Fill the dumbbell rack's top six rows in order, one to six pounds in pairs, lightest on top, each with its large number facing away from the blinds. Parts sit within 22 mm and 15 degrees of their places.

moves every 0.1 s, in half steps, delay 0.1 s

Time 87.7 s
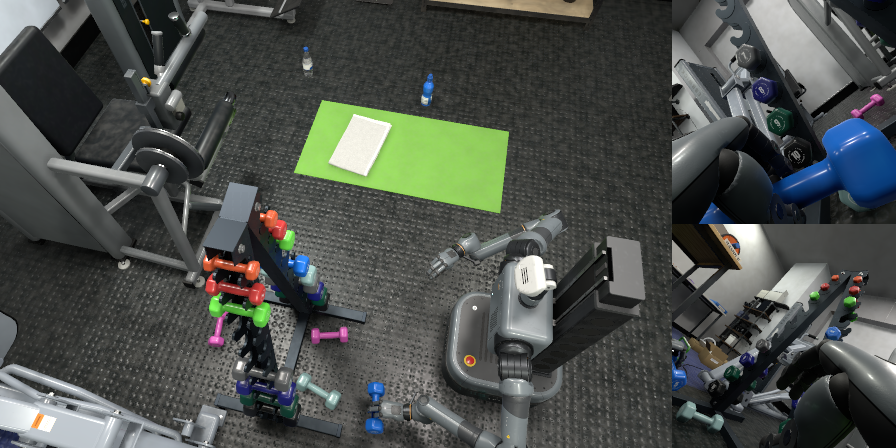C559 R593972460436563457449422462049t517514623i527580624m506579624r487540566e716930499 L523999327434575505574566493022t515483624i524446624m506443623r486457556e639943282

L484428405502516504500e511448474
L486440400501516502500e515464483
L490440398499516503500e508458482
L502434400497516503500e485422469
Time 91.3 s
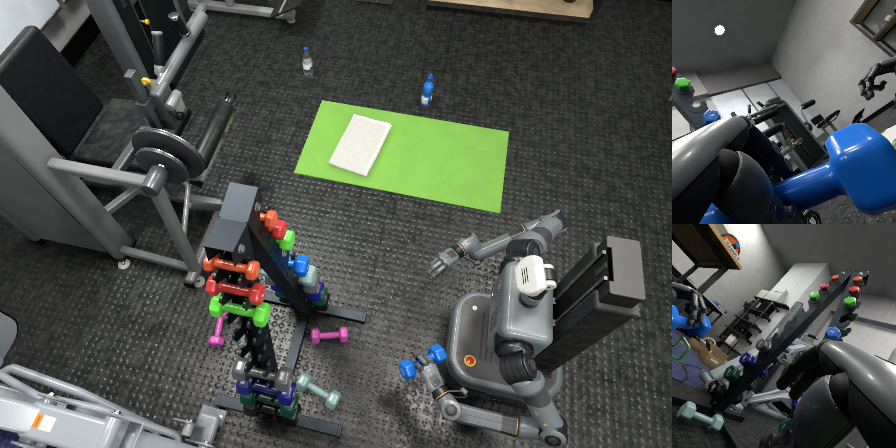C559 R593972460435563457450422462049t517514623i527580624m506579624r487540566e716930499 L572972370462563568529578444022t514484624i524447624m506444623r486457556e678952303

hold
hold
hold
R500494500 L501484497
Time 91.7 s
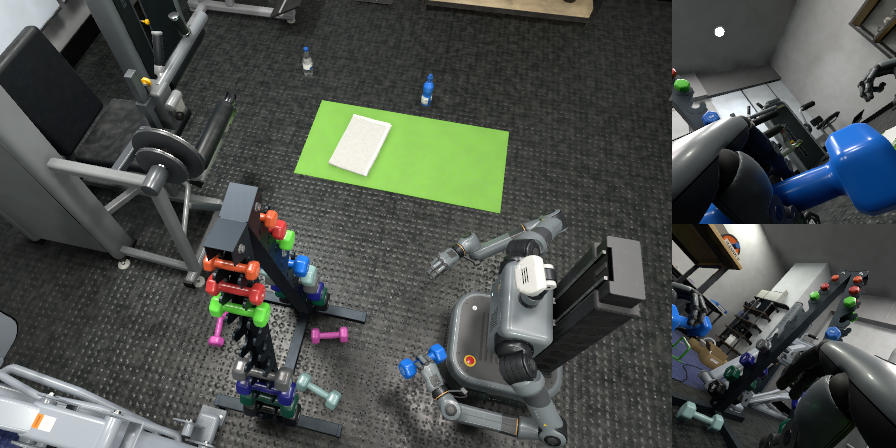C559 R593972460435563457450422462049t517514623i527580624m506579624r487540566e716930499 L572972370462563568528578444022t514484624i524447624m506444623r486457556e677952302

R500486500e500488500 L501476497e503486501
R502478499e500478500 L503466497e503474501
R503470501e500468500 L504458498e503462497
R501462502e500462500 L504452498e501454493
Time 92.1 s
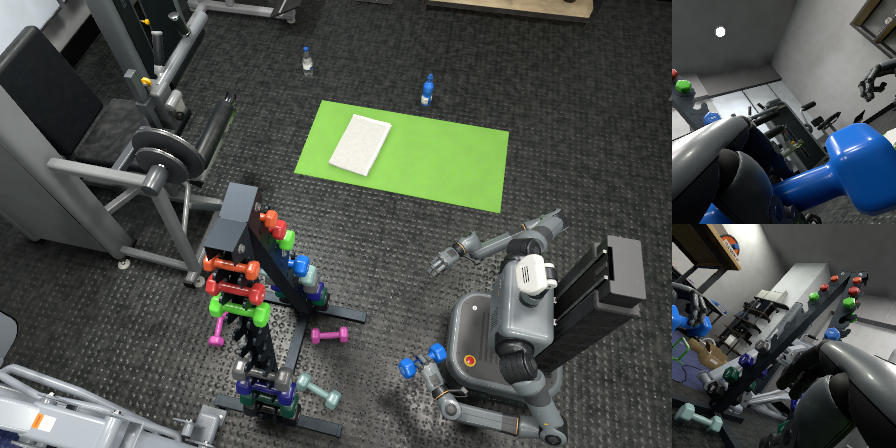C559 R593969460435563457450422462049t517514623i527580624m506579624r487540566e716928499 L572969370462562568528578444022t514485624i524447624m506444623r486457556e678950303

R500454500e500456500 L504442498499500498500e501450493
R500446500e503452501 L503436497e502448490
R502448499e503452501 L501438497e500448489
R502452499e502454499 L501440497e501448491
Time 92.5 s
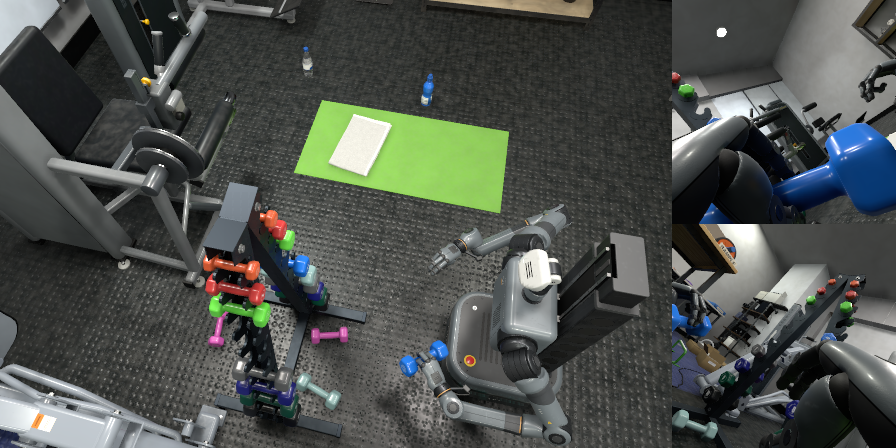C559 R593958460435563457450422462049t517514623i527580624m506579624r487540566e716916499 L572958370462563568529578444022t514485624i524447624m506444623r486457556e678939302

R501456502e500458500 L503444497e502450495
R501456502e500458500 L504446498e502452495
R502460499e500460500 L504450498e502454495
R502460499e500460500 L501448497e501454493
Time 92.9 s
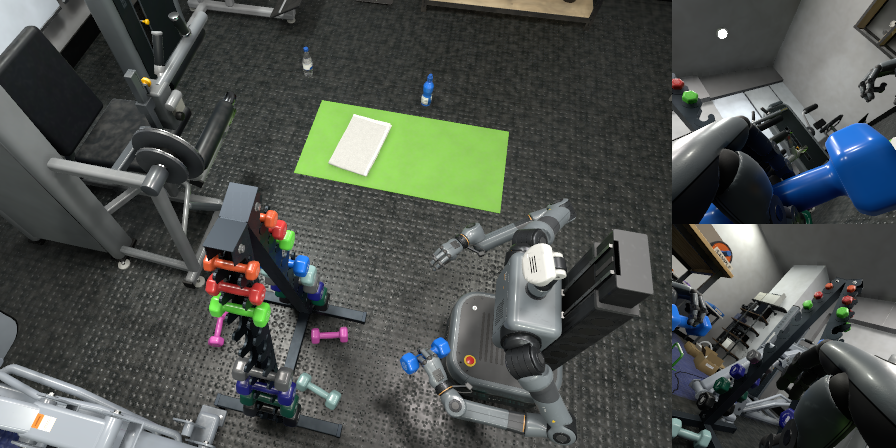C559 R593950460435563457450422462049t517514623i527580624m506579624r487540566e716909499 L572950370462563568529578444022t514485624i524447624m506444623r486457556e678932302

R500460500e500460500 L501448497e502454495
R501458502e500458500 L503448497e502452495
R503460501e500460500 L504450498e502452495
R502456499e502458499 L504446498e501452493
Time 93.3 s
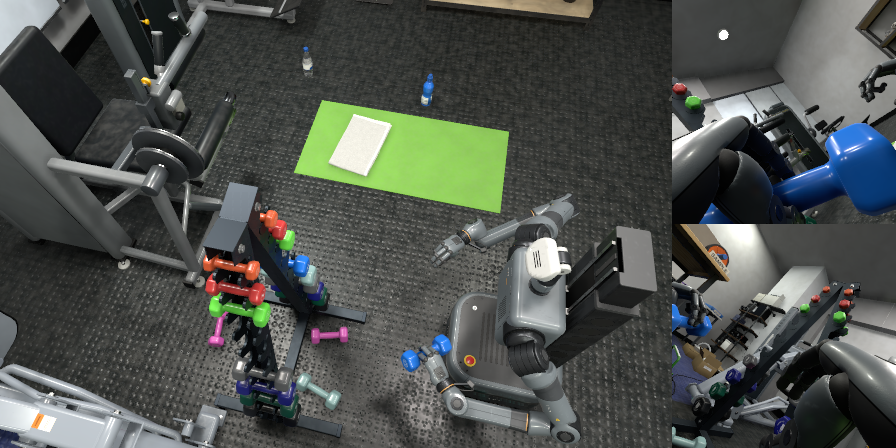C559 R593940460435563457449422462049t517514623i527580624m506579624r487540566e716898499 L572940370462563568529578444022t514485624i524447624m506444623r486457556e678920302

R502458499e500460500 L502448499e501452493
R501458502e500458500 L503446497e501452493
R501460502e500460500 L503450497e502452495
R500458500e500460500 L503448497e502452495
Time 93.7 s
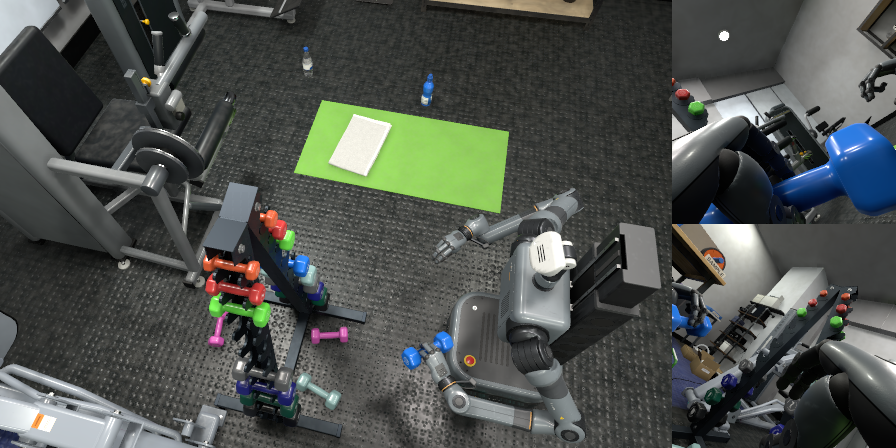C559 R593931460435563457449422462049t517514623i527580624m506579624r487540566e716889499 L572931370462563568529578444022t514485624i524447624m506444623r486457556e678911302

R502458499e500458500 L504448498e502452495
R502454499e500456500 L502444499e501452493
R503458501e500458500 L504448498497500499500e501452493
R503458501e500460500 L503448497e501452493
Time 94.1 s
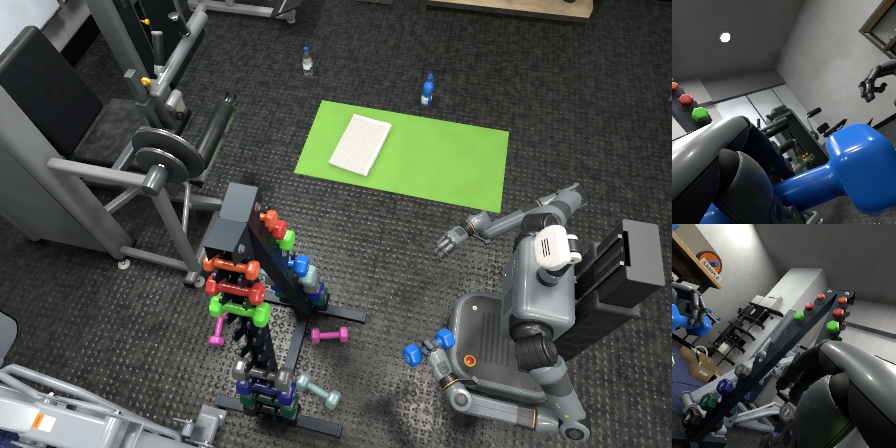C559 R593923460435563457450422463049t517514623i527580624m506579624r487540566e716882499 L572923370462563568529578444022t514485624i524447624m506444623r486457556e678905302

R503460501e500460500 L503450497e502454495
R500460500e500462500 L503450497e500454496
R500460500e500460500 L504448498e502452495
R502460499e500460500 L504450498e500452496
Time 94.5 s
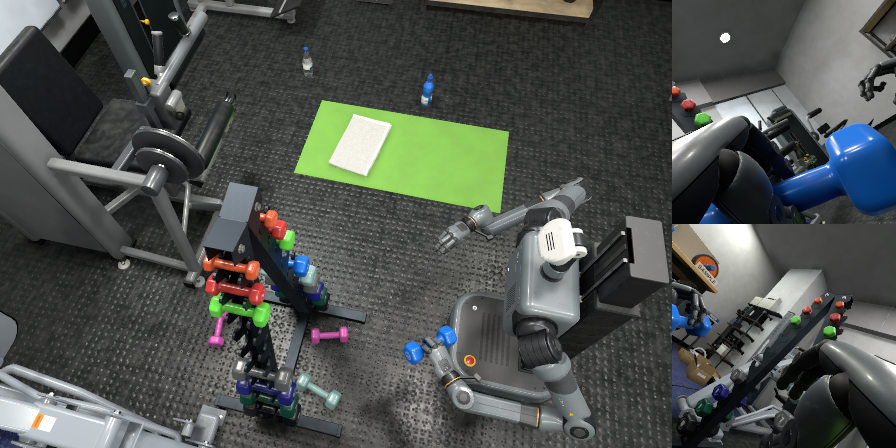C559 R593913460435563457450422462049t517514623i527580624m506579624r487540566e716871499 L572913370462563568529578444022t514485624i524447624m506444623r486457556e678894302

R503468501e499462498 L504456498e501456497
R503478501e497474499 L503468497e501466497
R500486500 L502478499e499482498
Le498494496
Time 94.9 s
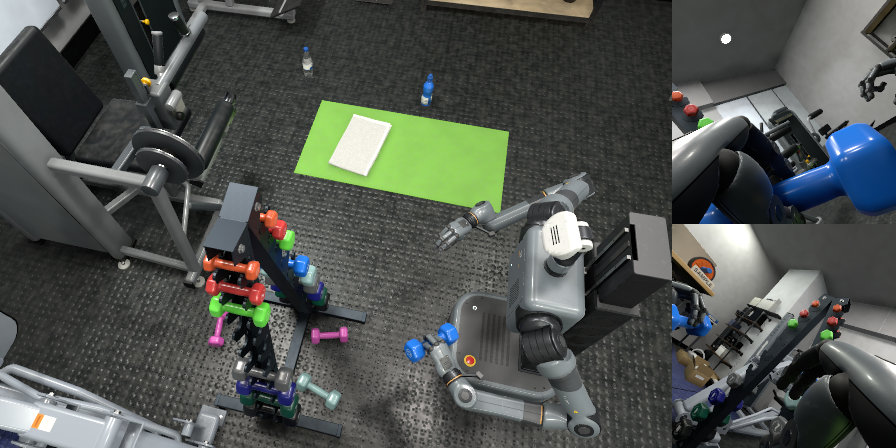C559 R593907460435563457450422462049t517514623i527580624m506579624r487540566e716865499 L572907370462563568529578444022t514485624i524447624m506444623r486457556e678888303

R503498501
L505486496
L505486496
hold
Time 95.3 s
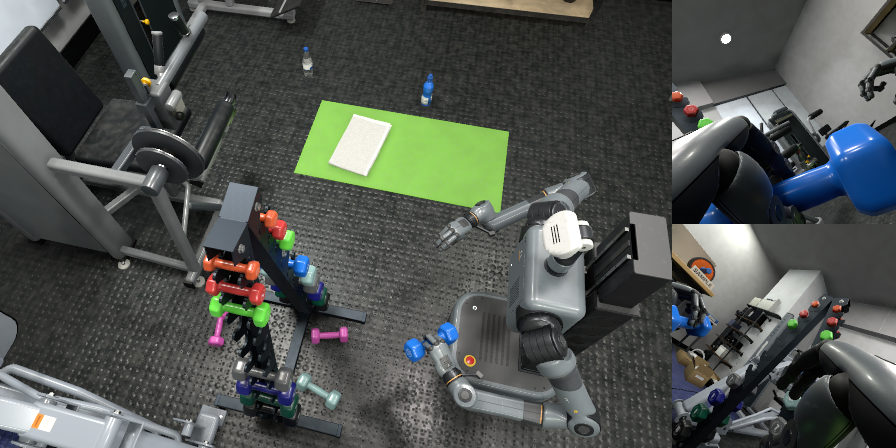C559 R593907460435563457449422463049t517514623i527580624m506579624r487540566e716865499 L572907370462563568529578444022t514485624i524447624m506444623r486457556e678888303

L504486498e496492495
R500490500 L504480498e498486494
R500482500e500484500 L504472498e501474491
R503472501e500474500 L503462497e501464491
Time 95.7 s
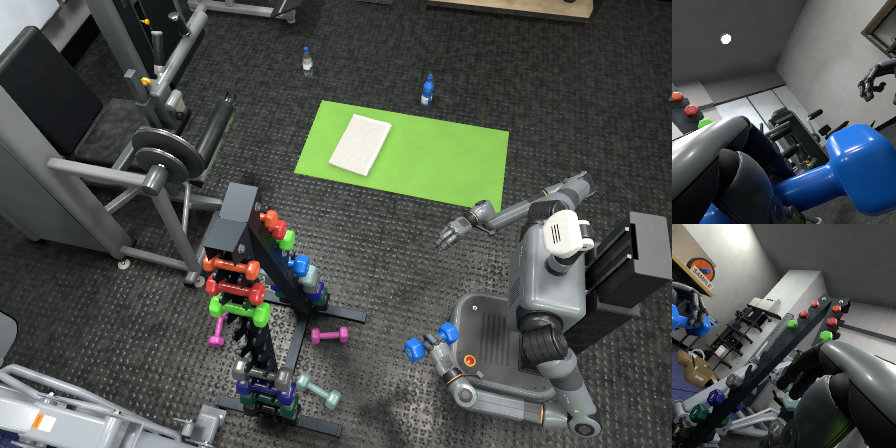C559 R593906460435563457450422463049t517514623i527580624m506579624r487540566e716865499 L572906370462563568529578444022t514485624i524447624m506444623r486457556e678887303

R503464501e502464499 L503452497e501456493
R503456501e500458500 L504446498e501452493
R503450501e501454502 L504438498e501448491
R503446501e503452501 L504434498e502448488
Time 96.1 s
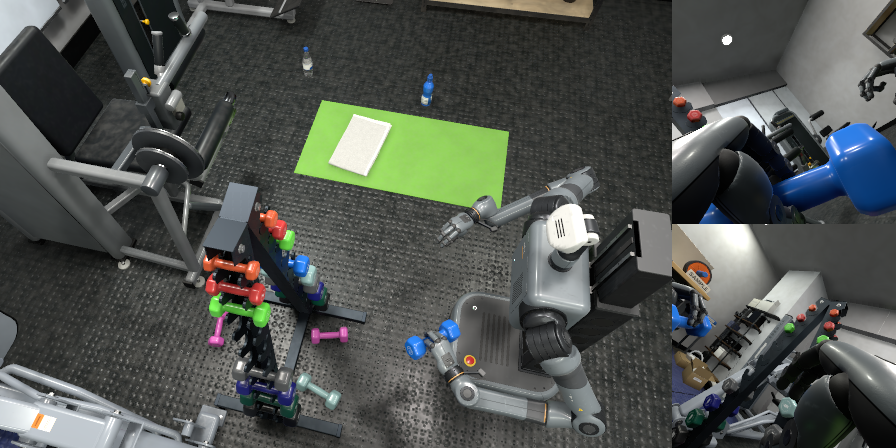C559 R593896460436563457449422462049t517514623i527580624m506579624r487540566e716855499 L572896370462563568529578444022t514485624i524447624m506444623r486457556e678877303

R502450499e501456502 L504440498e501450491
R502458499e500460500 L504448498e501452493
R503460501e500460500 L503448497e502452495
R503458501e500458500 L503446497e502452495
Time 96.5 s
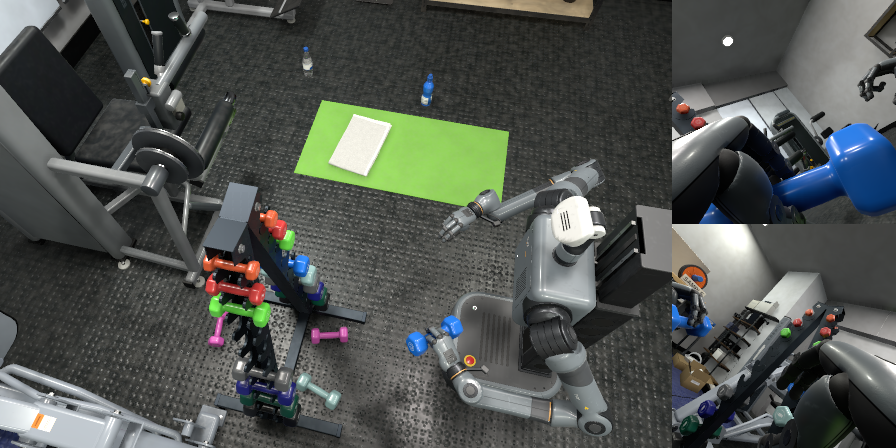C559 R593887460436563457450422462049t517514623i527580624m506579624r487540566e717845499 L572886370462563568529578444022t514485624i524447624m506444623r486457556e678868302

R503456501e500458500 L504446498e502452495
R502458499e500458500 L504448498e500452496
R503456501e500458500 L504446498e502452495
R501458502e500460500 L504448498e501452493
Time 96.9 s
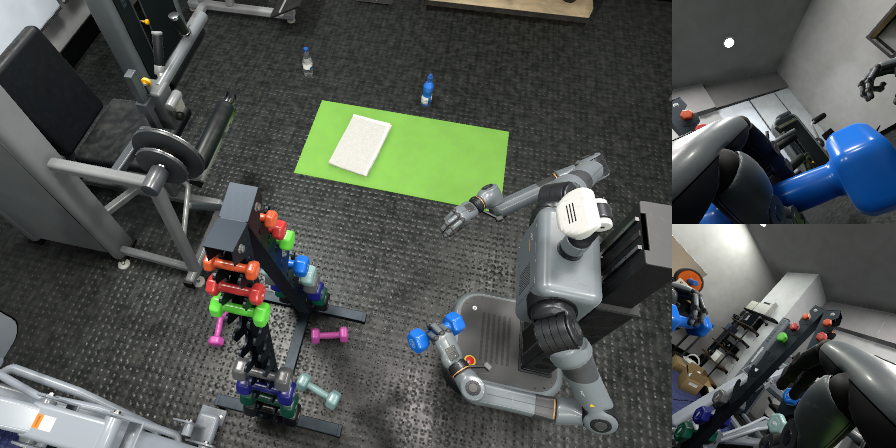C559 R593877460435563457449422462049t517514623i527580624m506579624r487540566e717836499 L572877370462563568529578444022t514485624i524447624m506444623r486457556e678859302

R503458501e500460500 L504446498e501452493
R502458499e500458500 L503448497e501452493
R502460499e500460500 L503450497e500452496
R503456501e500456500 L504446498e501450493
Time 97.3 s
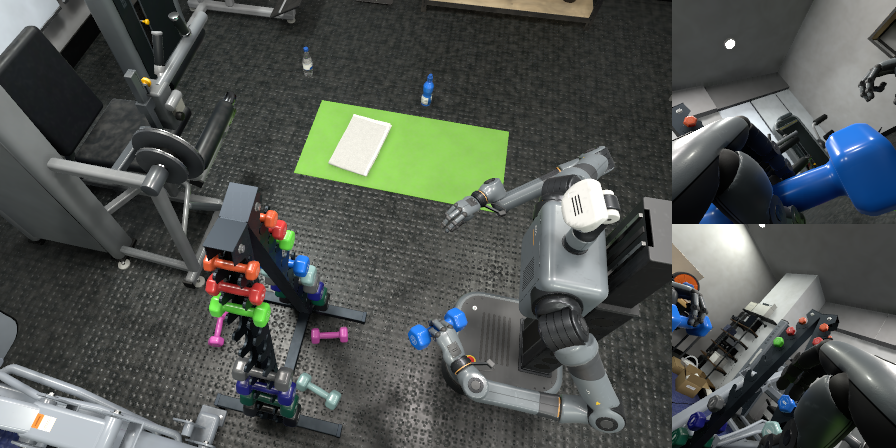C559 R593870460435563457450422463049t517514623i527580624m506579624r487540566e717829499 L572869370462563568529578444022t514485624i524447624m506444623r486457556e678852302

R503456501e500456500 L504446498e502450495
R503454501e500456500 L504444498e502450495
R503456501e500458500 L504446498e502450495
R503454501e500456500 L504442498e501450493
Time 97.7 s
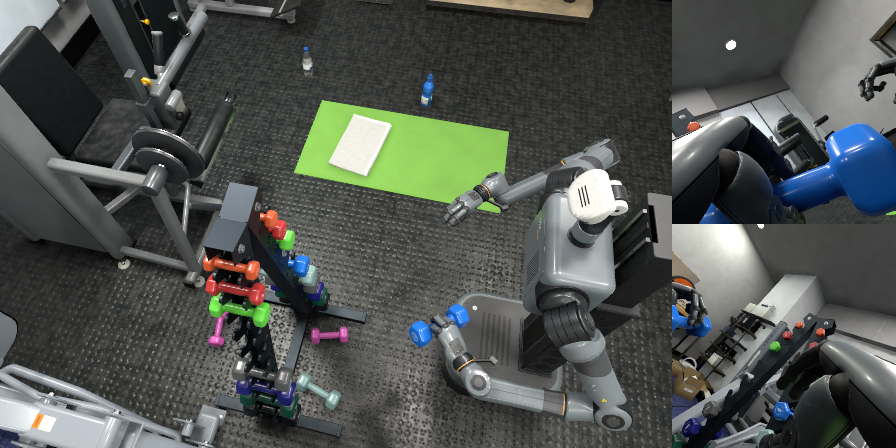C559 R593859460435563457450422462049t517514623i527580624m506579624r487540566e716818499 L572859370462563568529578444022t514485624i524447624m506444623r486457556e678841302

R503456501e500458500 L506446498e501450493
R503458501e500458500 L506448498e502452495
R502458499e500458500 L504448498e501452493
R502458499e500458500 L503446497e500452494
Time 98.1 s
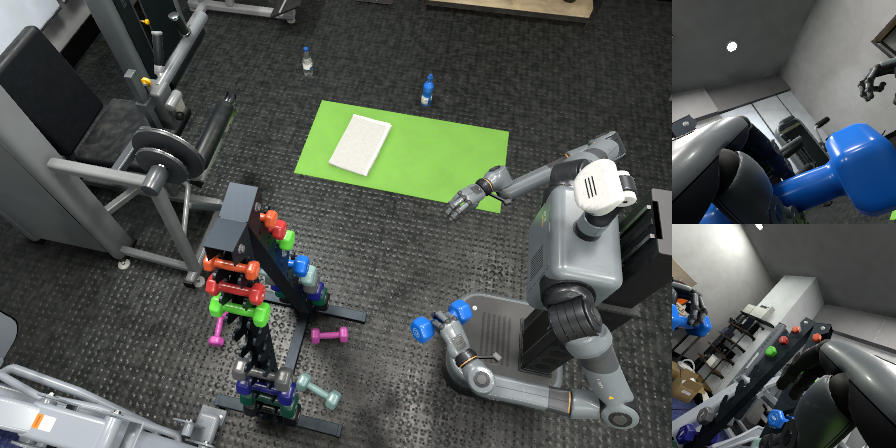C559 R593850460435563457449422463049t517514623i527580624m506579624r487540566e716809499 L572850370462563568529578444022t514485624i524447624m506444623r486457556e678831302

R503460501e500460500 L503450497e500452496
R503466501e499462498 L504456498e502454499
R503476501e497472499 L504466498e501464497
R503484501 L504474498e499480498
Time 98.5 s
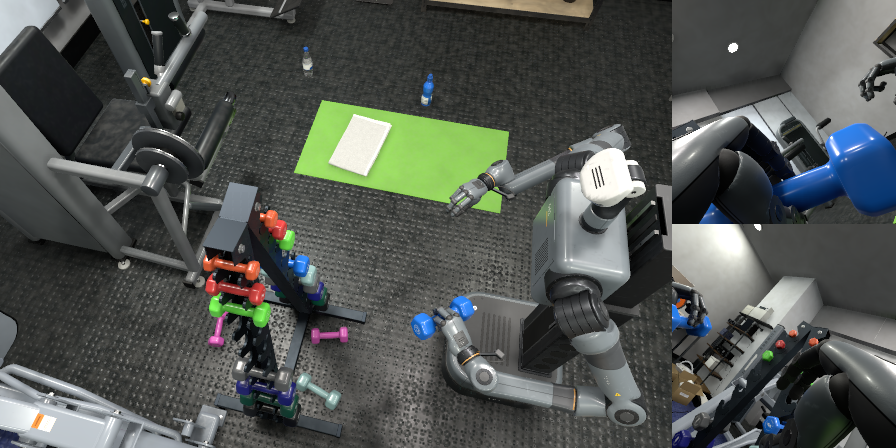C559 R593843460435563457450422462049t517514623i527580624m506579624r487540566e716801499 L571842370462563568529578444022t514485624i524447624m506444623r486457556e678823303

Le500492496
hold
L506488498
hold
hold
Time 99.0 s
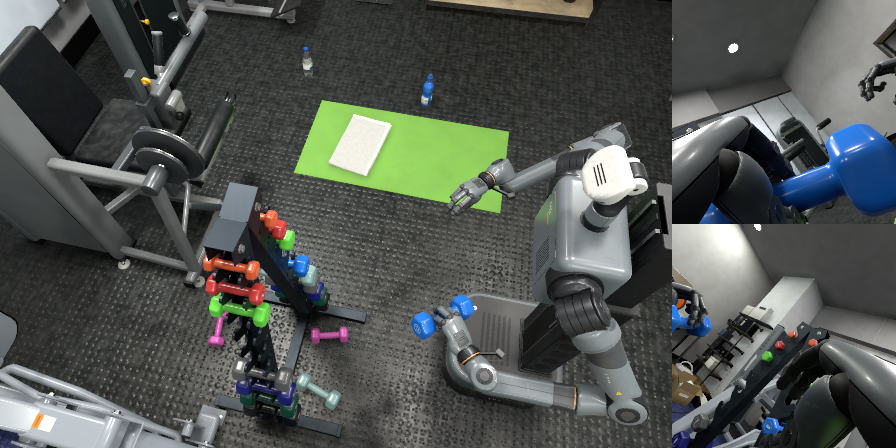C559 R593842460435563457450422462049t517514623i527580624m506579624r487540566e716800499 L571842370462563568529578444022t514485624i524447624m506444623r486457556e678823303

hold
B503500495
B507500487
B511500477
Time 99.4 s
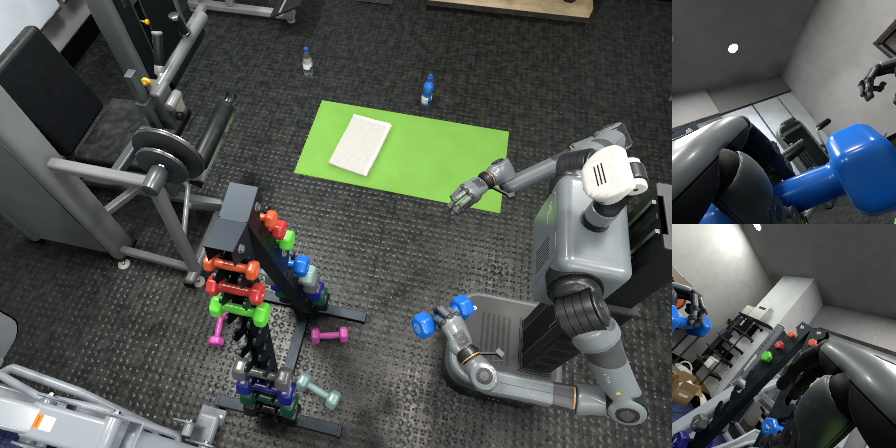C559 R593842461435563458449422463049t517514623i527580624m506579624r487540566e716800499 L570842371463563568528578443022t514485624i524447624m506444623r486457556e675823304

L501488502 B516500469
B520499461
B524499453
R502500504 B527499448
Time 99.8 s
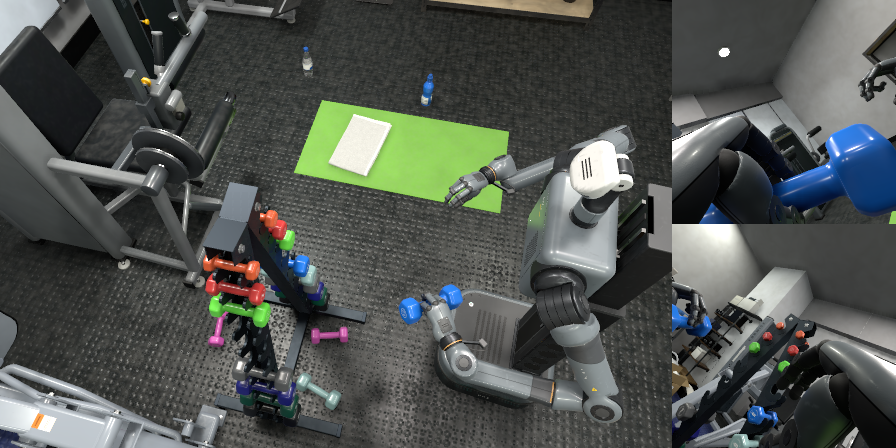C559 R593842472431563465445422469049t517514623i527580624m506579624r487540566e720800495 L560842385471563572521578441022t514485624i524447624m506444623r486457556e657823306

B531498442
B534498435
R503500501 B537497430
L503488501 B538497428
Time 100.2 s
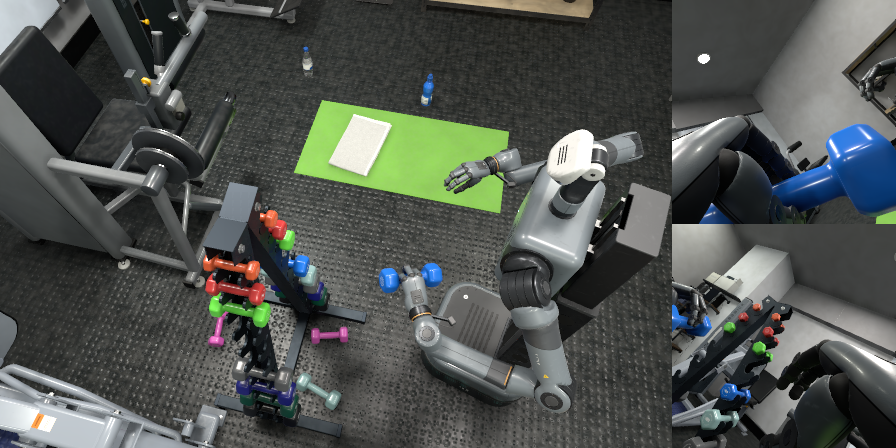C559 R595842487426563477441422478049t517514623i527580624m506579624r487540566e723800490 L548842406483563576512578438022t514485624i524447624m506444623r486457556e635823311

B541497423
B542497422
R504498500 B543496419
B544496417
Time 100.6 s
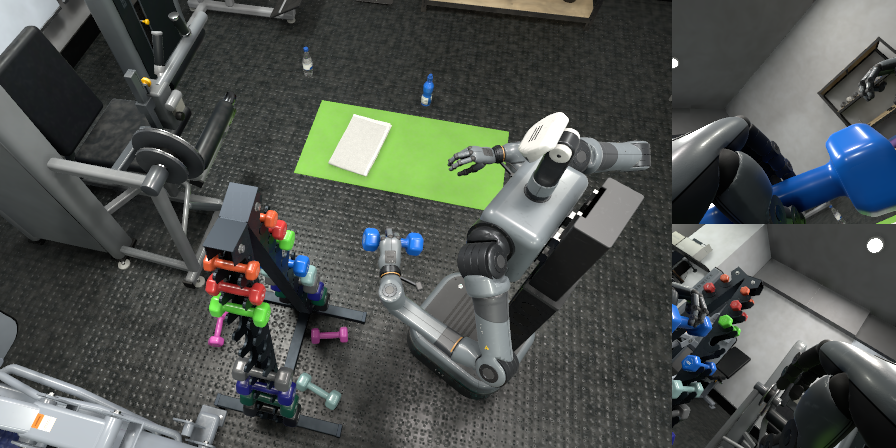C559 R603842510422563497437422494049t517514623i527580624m506579624r487540566e728800478 L536842444503563577495578437022t514485624i524447624m506444623r486457556e592823332

B545496416
B544496420
L503488497 B544496420
B542496423
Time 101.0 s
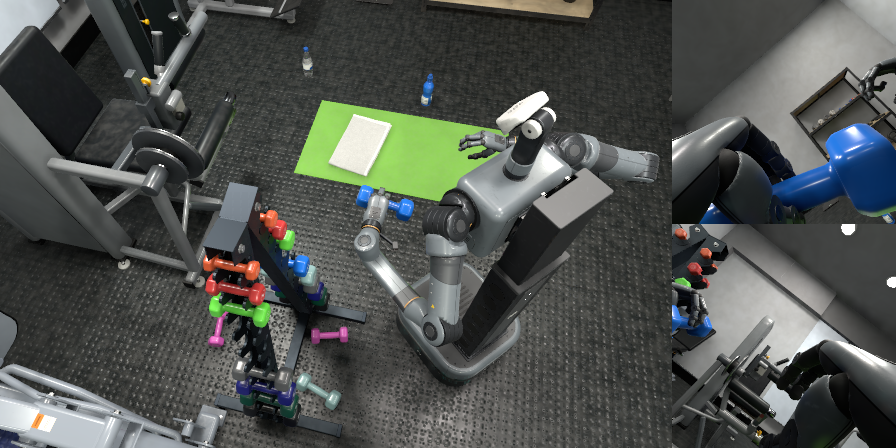C559 R616842529424563516438422510049t517514623i527580624m506579624r487540566e729800467 L535842483523563574479578440022t514485624i524447624m506444623r486457556e560823360

B540497425
B539497428
B536497433
B534497436
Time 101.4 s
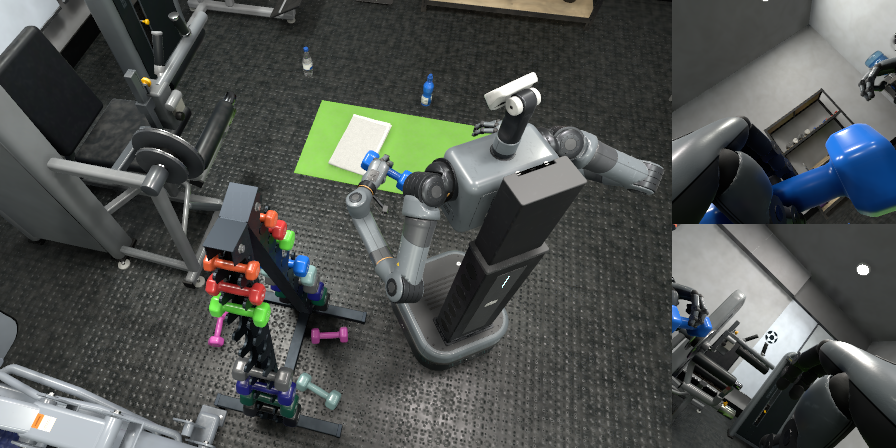C559 R629842542429563531441422522049t517514623i527580624m506579624r487540566e728800460 L541842512537563568468578446022t514485624i524447624m506444623r486457556e544823383

B530497444
R503498497 B528498451
L501488491 B524498457
B520498464
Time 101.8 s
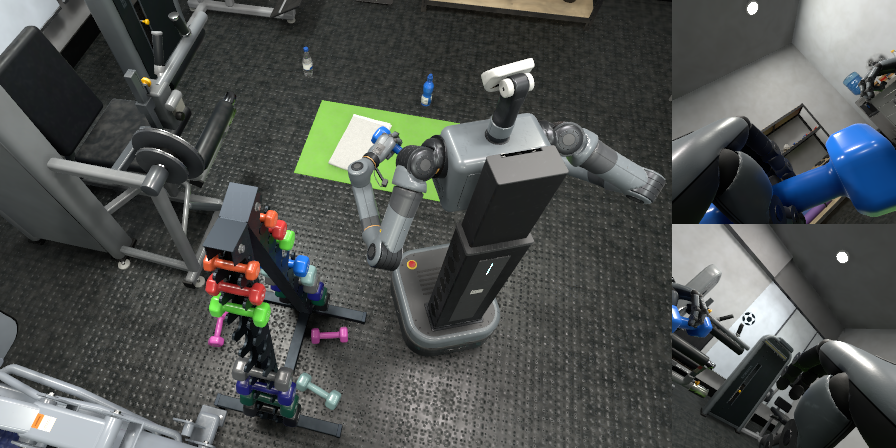C559 R642842551435563543446422532049t517514623i527580624m506579624r487540566e725800452 L550842536548563561459578452022t514485624i524447624m506444623r486457556e530823410

B516499472
R500498496 L499486492 B512499480
B507499486
L497488493 B502499492
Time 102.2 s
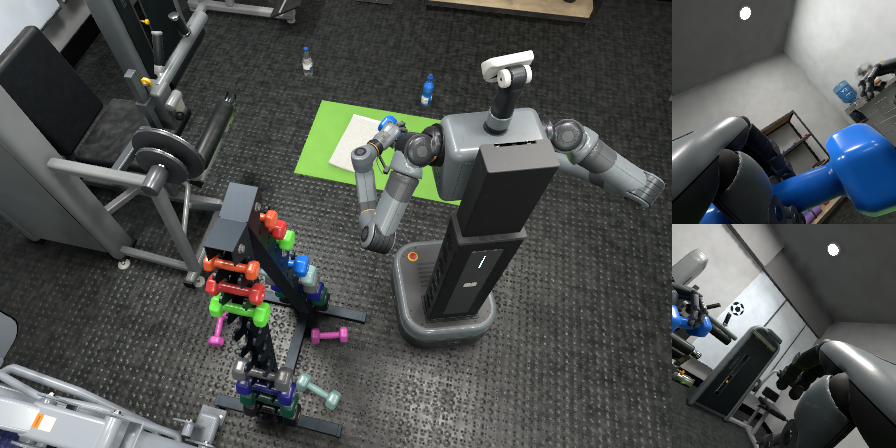C559 R649842555439563548449422536049t517514623i527580624m506579624r487540566e723800449 L556842547553563557455577455022t514485624i524447624m506444623r486457556e525823425

R500498496 B495499491
B485499481
B473500464
R505496491 L502486490500500500500 B463501445
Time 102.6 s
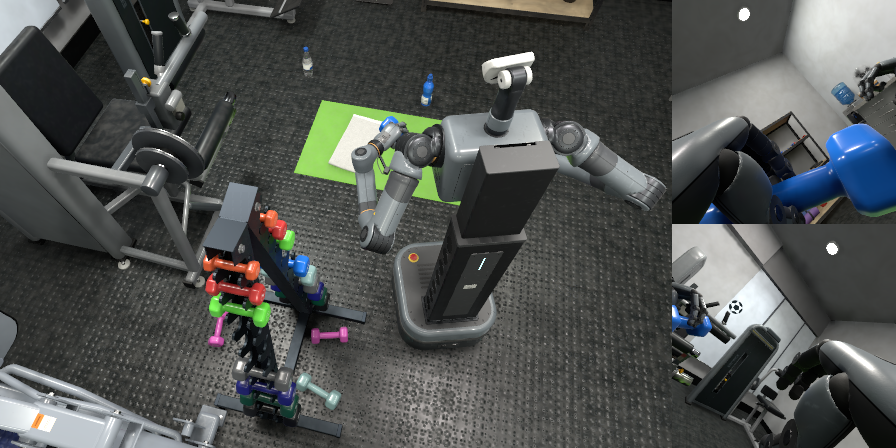C559 R651843548440563549450422538049t517514623i527580624m506579624r487540566e723800440 L558843543555563555454577456022t514485624i524447624m506444623r486457556e525823422

B454503433
B445504425
B440505421
R500498494 L497488493 B437506418
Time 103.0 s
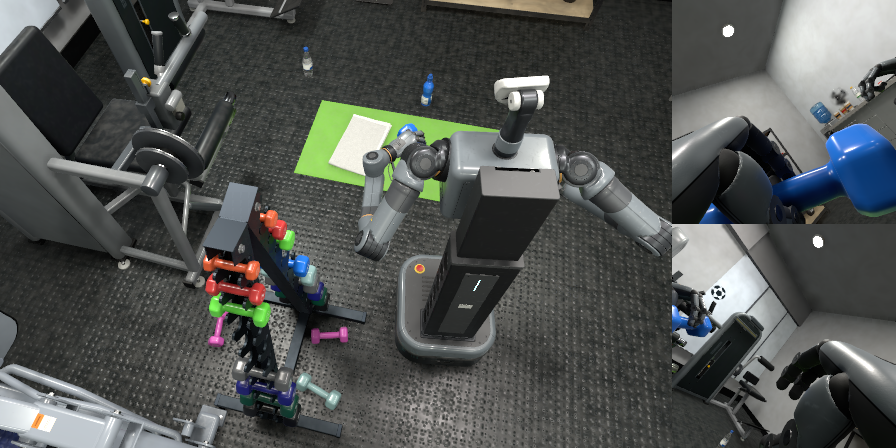C559 R668842515451563560458422547049t517514623i527580624m506579624r487540566e717800396 L576842529564563544447578466022t514485624i524447624m506444623r486457556e519823417

L498488494 B434506416
B435506420
B438506425
B443506431
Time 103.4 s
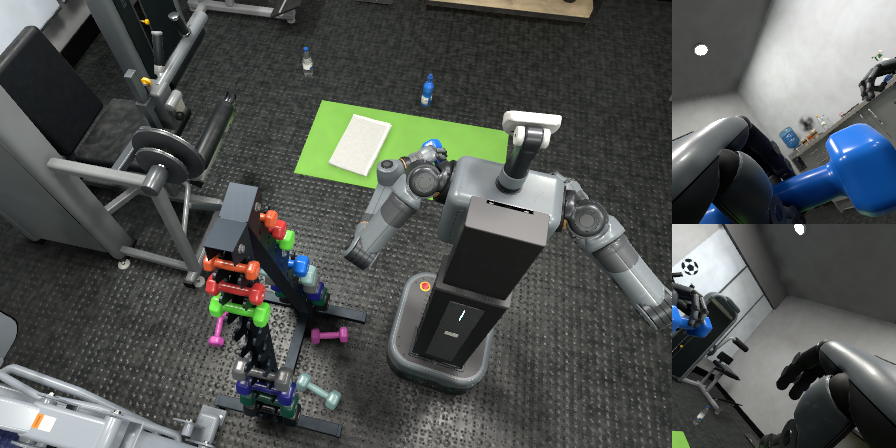C559 R678842472466563570470422555049t517514623i527580624m506579624r487540566e698800345 L592842507573563527440578480022t514485624i524447624m506444623r486457556e510823412

B449505441
L496490500 B457504454
B467503466
R499500503 B478503478
